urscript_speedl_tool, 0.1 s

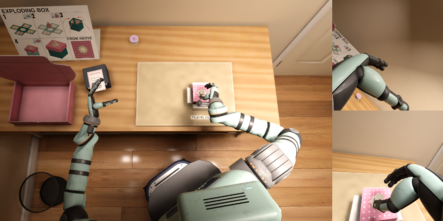R 189 1173 421, -42 84 33, 52 -7 85, 43, tips 13 12 104, 18 67 105, 4 68 106. L -213 946 343, 80 -15 58, 59 11 -80, 81, tips 13 10 103, 18 -89 104, 3 -89 105. Base. Camera 2114, 1 96 27, 100 -1 0

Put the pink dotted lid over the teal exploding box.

speedl(in_tool([-0.010, -0.166, -0.094, 0.00, 0.00, 0.00]), a=5) # right
rq_move(115) # right
set_thumb([0.000, 0.000, 0.000]) # right
set_index([0.000, 0.000, 0.000]) # right
set_middle([0.000, 0.000, 0.000]) # right
speedl(in_tool([0.000, 0.000, 0.000, 0.00, 0.00, 0.00]), a=5) # left
rq_move(0) # left
set_thumb([0.000, 0.000, 0.000]) # left
set_index([0.000, 0.000, 0.000]) # left
set_middle([0.000, 0.000, 0.000]) # left
set_base([0.000, 0.000, 0.00])
